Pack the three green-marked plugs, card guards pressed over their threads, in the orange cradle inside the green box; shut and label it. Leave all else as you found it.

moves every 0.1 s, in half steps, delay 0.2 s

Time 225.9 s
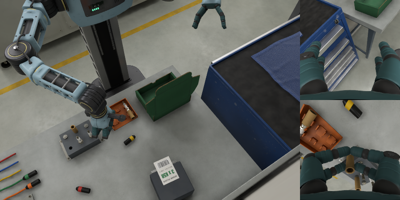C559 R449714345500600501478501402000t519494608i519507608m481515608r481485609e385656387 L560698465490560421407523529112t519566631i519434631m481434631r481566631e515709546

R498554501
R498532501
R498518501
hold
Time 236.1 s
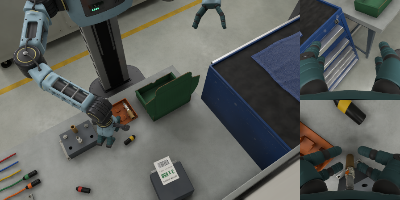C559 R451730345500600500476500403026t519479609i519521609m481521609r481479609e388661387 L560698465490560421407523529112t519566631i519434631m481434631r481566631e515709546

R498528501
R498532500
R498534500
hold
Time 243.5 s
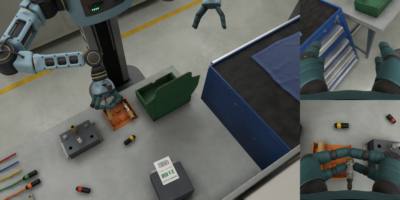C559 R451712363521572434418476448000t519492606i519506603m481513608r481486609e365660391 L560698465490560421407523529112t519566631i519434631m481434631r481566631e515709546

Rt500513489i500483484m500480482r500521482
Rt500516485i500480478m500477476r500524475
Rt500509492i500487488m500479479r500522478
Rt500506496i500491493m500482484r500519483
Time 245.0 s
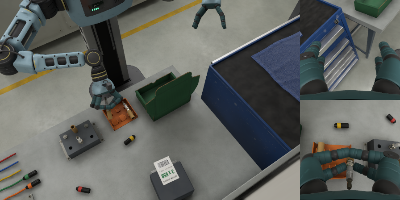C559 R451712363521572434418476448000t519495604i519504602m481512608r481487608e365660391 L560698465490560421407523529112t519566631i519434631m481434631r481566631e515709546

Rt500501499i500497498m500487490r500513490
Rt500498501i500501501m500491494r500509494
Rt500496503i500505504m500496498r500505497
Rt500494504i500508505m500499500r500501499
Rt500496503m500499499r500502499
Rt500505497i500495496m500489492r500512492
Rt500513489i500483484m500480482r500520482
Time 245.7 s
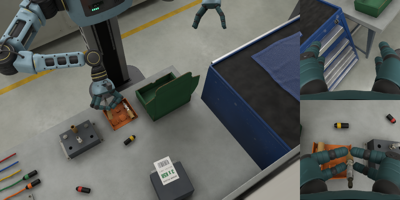C559 R451712363521572434418476448002t519490607i519508605m481513609r481486609e365660391 L560698465490560421407523529112t519566631i519434631m481434631r481566631e515709546

Rt500515485i500479478m500477475r500523475
Rt500509492i500487487m500478478r500522478
Rt500506495i500492493m500483485r500517485
Rt500503498i500495497m500487489r500513490
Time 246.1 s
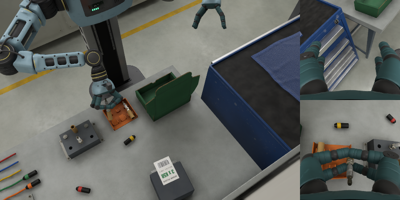C559 R451712363521572434418476448000t519494604i519504602m481511607r481489607e365660391 L560698465490560421407523529112t519566631i519434631m481434631r481566631e515709546

Rt500500499i500499499m500490493r500510493
Rt500497502i500503502m500495497r500505497
Rt500495504i500508505m500499500r500501500
Rt500495504i500508505m500501501r500499501
Rt500501500i500501500m500496497r500504497
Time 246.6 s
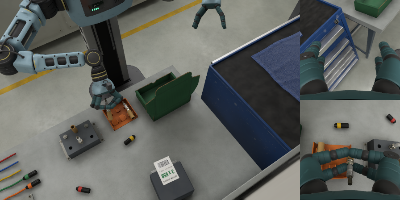C559 R451712363521572434418476448000t519492605i519505603m481511607r481488607e365660391 L560698465490560421407523529112t519566631i519434631m481434631r481566631e515709546

R500500500t500509492i500488490m500486488r500514488
R507512489t500512490i500483486m500483485r500517485
R515526475t500506496i500491494m500488490r500512490
R521536466t500501500i500498500m500492494r500508494
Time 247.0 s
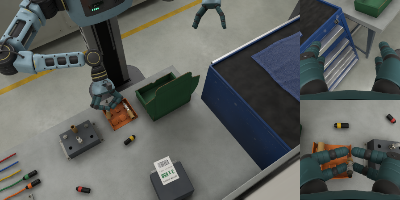C559 R451712363521572434418476448000t519492605i519507604m481511607r481488607e365661391 L560698465490560421407523529112t519566631i519434631m481434631r481566631e515709546

R521538464500500502500t500498503i500503504m500497498r500504498
R513540472t500495504i500507505m500501501r500499501
R505542479r500500501
R501524488500500498500t500499501i500502502m500499501r500502499
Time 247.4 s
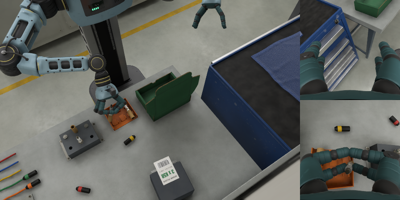C559 R455716358520572433418476449000t519493606i519505604m481511606r481488607e369662390 L560698465490560421407523529112t519566631i519434631m481434631r481566631e515709546

Rt500503499i500497499m500496499r500506496
R496508501m500497500
Rt500503499i500497499
Rm500498501r500506496
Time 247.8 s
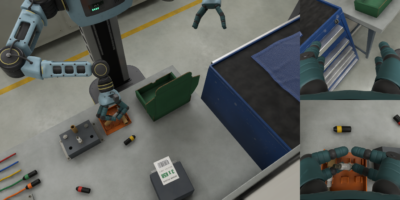C559 R456720356519572434418475449004t519490608i519510607m481512606r481484610e371664389 L560698465490560421407523529112t519566631i519434631m481434631r481566631e515709546

hold
Ri500499500
hold
R493506502t500501500
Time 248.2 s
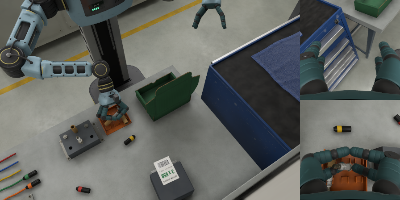C559 R456720356519572434418475449000t519493607i519507606m481512605r481484610e371664389 L560699465490560421407523529112t519566631i519434631m481434631r481566631e515709546

R492510506
R489514510t500502500i500498500m500499501
R487518511t500500501i500500501m500501502r500504497
R487520511m500501503
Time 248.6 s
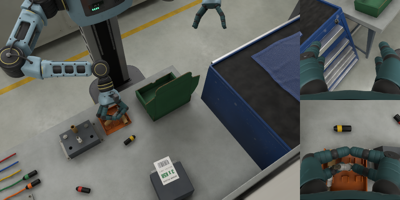C559 R456721356519572434418475449000t519493608i519507607m481511605r481484610e370664389 L560698465490560421407523529112t519566631i519434631m481434631r481566631e515709546

R487520511
R489520510t500501499i500499499m500500504r500507495
R489522510i500498499r500509495
R492522508m500500505
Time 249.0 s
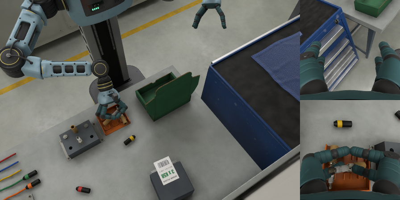C559 R454723358519573434418475449000t519493609i519507608m481511602r481481612e370665390 L560698465490560421407523529112t519566631i519434631m481434631r481566631e515709546

R492526508i500499500m500501506r500507495
R493528504m500502506
hold
Rm500500503
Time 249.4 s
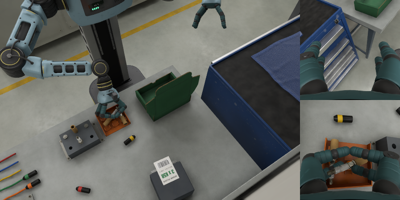C559 R453726360518573434418474449000t519493608i519507608m481511604r481482612e369666390 L560698465490560421407523529112t519566631i519434631m481434631r481566631e515709546

Rm500499501r500500501
Rm500499500r500500502
hold
Ri500499500
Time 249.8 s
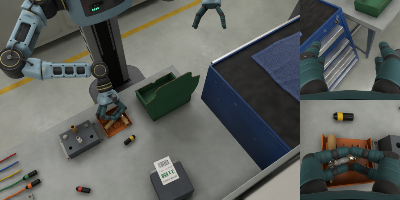C559 R453727360520573434417476449000t519493608i519507608m481512608r481489606e369666390 L560698465490560421407523529112t519566631i519434631m481434631r481566631e515709546

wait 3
Rt500501500
hold
R495496503t500499500i500501500m500501500r500498502
R495486505t500493500i500507501m500505501r500494502
R494470509t500487500i500513501m500509501r500490502
R495452513t500487501i500513501m500509501r500491502
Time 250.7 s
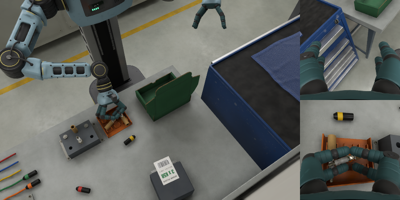C559 R453727360520573434418476449000t519492609i519507608m481512608r481489607e369666390 L560698465490560421407523529112t519566631i519434631m481434631r481566631e515709546

R495452511500508498500t500492500r500494501
R495468505503522495500
R494484499508540492500
R494494492513554489500e544502490
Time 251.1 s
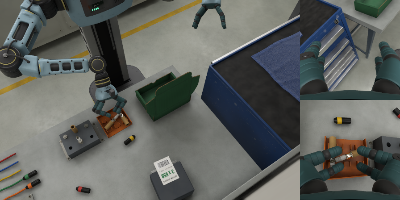C559 R452720362519573434416477451025t519479609i519520609m481521609r481479609e367664390 L560698465490560421407523529112t519566631i519434631m481434631r481566631e515709546

R494496492516564487500
R492494490516568485500
R492494492514570485500
R492494490514570485500
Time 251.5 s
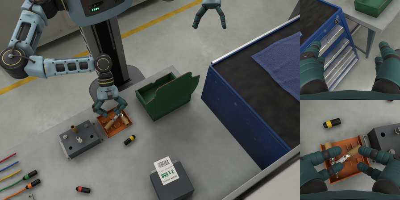C559 R451719360503577436404485478027t519478609i519521609m481522609r481479609e373665389 L560698465490560421407523529112t519566631i519434631m481434631r481566631e515709546

R492496490516570485500
R490494489516570485500
R490494489516570485500
R490494489514568485500
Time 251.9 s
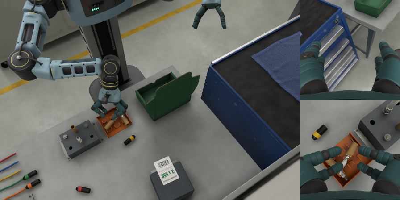C559 R450718359485583446402494518027t519478609i519522609m481522609r481479609e380666388 L560698465490560421407523529112t519566631i519434631m481434631r481566631e515709546

R490496491514562485500
R492496492512554486500
R493496494508538492500
hold
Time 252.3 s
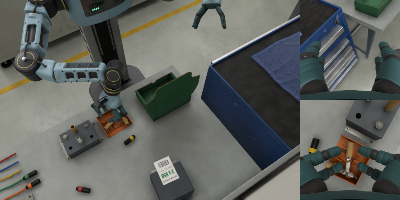C559 R448717357475589462416499554027t519478609i519522609m481522609r481479609e386668388 L560698465490560421407523529112t519566631i519434631m481434631r481566631e515709546

R498500501502508499500
hold
hold
R498502500498498500500t500501500i500499500m500499500r500501500
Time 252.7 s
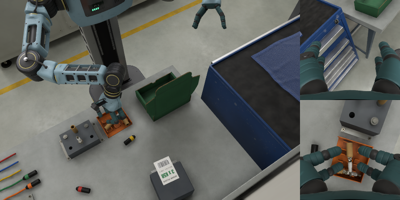C559 R448717357473591468424500565027t519478609i519522609m481522609r481479609e387668388 L560698465490560421407523529112t519566631i519434631m481434631r481566631e515709546

R497516495487488501500i500497499m500498499r500502499
R496532491479478503500t500503498i500494497m500494497r500506497
R494542490477474502500t500501500i500498499m500498499r500502499
R496542493481476501500i500501501m500501501r500499501
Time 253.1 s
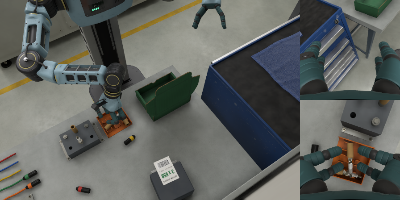C559 R448719356473590464422502562024t519479609i519520609m481521609r481480609e387669388 L560698465490560421407523529112t519566631i519434631m481434631r481566631e515709546

R497536497487484501500
R498530500i500502501
R498528501
R498524501
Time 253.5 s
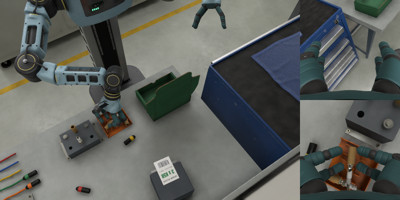C559 R447726354477585452415507552023t519480609i519519609m481520609r481481609e384671389 L560698465490560421407523529112t519566631i519434631m481434631r481566631e515709546

R498516501
hold
hold
hold
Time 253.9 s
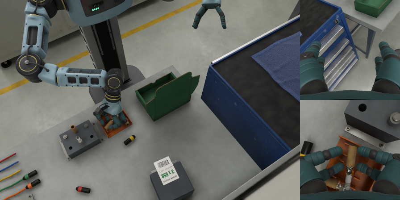C559 R447729354478585451414507551024t519480609i519520609m481520609r481480609e384672389 L560698465490560421407523529112t519566631i519434631m481434631r481566631e515709546

Rt500505500i500495500m500495500r500505500
Rt500504498i500493496m500493496r500507496
R498496501t500510493i500484489m500484489r500516489
R498492501t500514488i500479481m500478481r500522481
R500484502t500510493i500486490m500484488r500516488
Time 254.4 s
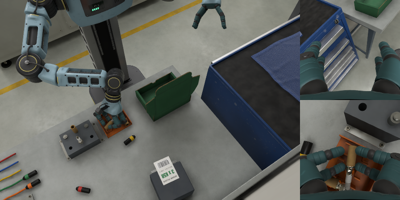C559 R447729355478585451414507551015t519484607i519515607m481516608r481485607e384673390 L560698465490560421407523529112t519566631i519434631m481434631r481566631e515709546

R500478502t500495504i500510509m500503504r500496504
R500474500m500504505r500495505
R498472500m500505505r500494505
R498474500m500503502r500497502
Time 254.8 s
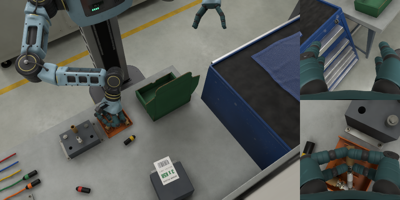C559 R447727355478585451414507551002t519489607i519507603m481512607r481488606e384672389 L560698465490560421407523529112t519566631i519434631m481434631r481566631e515709546

R498476501m500501500
R498484501m500499499r500501499
R498490501
hold
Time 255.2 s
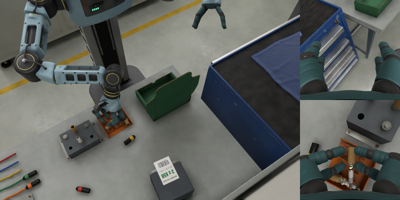C559 R447723355478585451414507551014t519485609i519515609m481516610r481484610e384670389 L560698465490560421407523529112t519566631i519434631m481434631r481566631e515709546

hold
hold
R498508500500496498500t500495500i500505500m500505500r500496500
R498518500500494498500
R498526501500494500500r500496500
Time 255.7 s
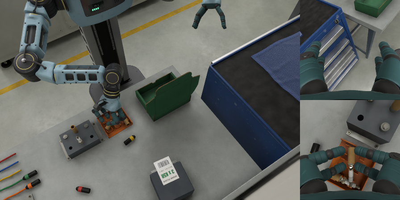C559 R447722354478585451414507551014t519485609i519515609m481515609r481484609e383670389 L560698465490560421407523529112t519566631i519434631m481434631r481566631e515709546

R498526501
R498526501
R498524501
R498520501
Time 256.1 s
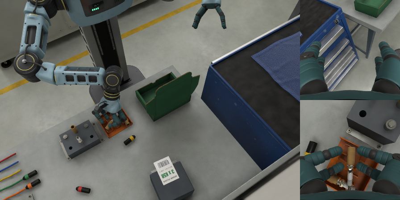C559 R447726354479585451413507549024t519480609i519520609m481520609r481480609e383671389 L560698465490560421407523529112t519566631i519434631m481434631r481566631e515709546

R498514501
R498508500
hold
R498502500
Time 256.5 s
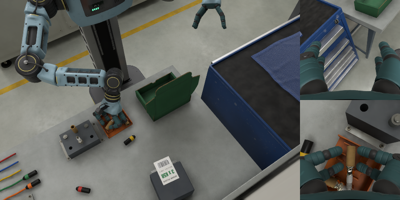C559 R447730355479585451413507549024t519480609i519520609m481520609r481480609e383672390 L560698465490560421407523529112t519566631i519434631m481434631r481566631e515709546

hold
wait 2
Rt500505500i500495500m500495500r500505500
hold
Rt500505500i500495500m500495500r500505500
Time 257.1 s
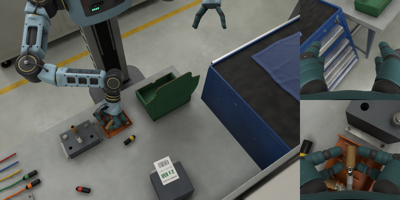C559 R447730354479585451413507549024t519480609i519520609m481520609r481480609e383673390 L560698465490560421407523529112t519566631i519434631m481434631r481566631e515709546

Rt500505500i500495500m500495500r500505500
Rt500505500i500495500m500497500r500501500
Rt500505500i500495500m500500499
Rt500505500i500495500
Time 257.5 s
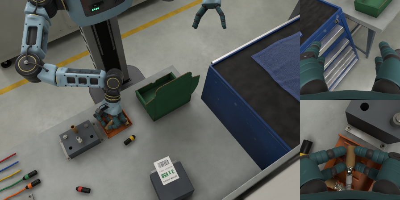C559 R447730354479585451413507548010t519487609i519513609m481515610r481485610e383673390 L560698465490560421407523529112t519566631i519434631m481434631r481566631e515709546

Rt500505500i500495500r500500499
Rt500505500i500495500
Rt500500499i500500499m500499499r500502499
Rt500501498i500498498m500496498r500504498
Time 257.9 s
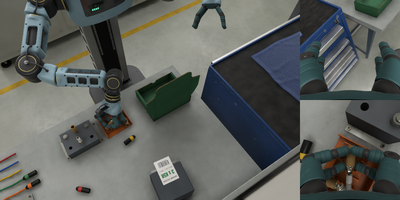C559 R447730354479585451413507548000t519493609i519508609m481516609r481484609e383673390 L560698465490560421407523529112t519566631i519434631m481434631r481566631e515709546

Rt500500498i500499498m500497498
R500496502t500502498i500497497m500495497r500505497
R500494502t500501499i500498498m500496498r500504498
R500490502t500501500i500499500m500498499r500502499
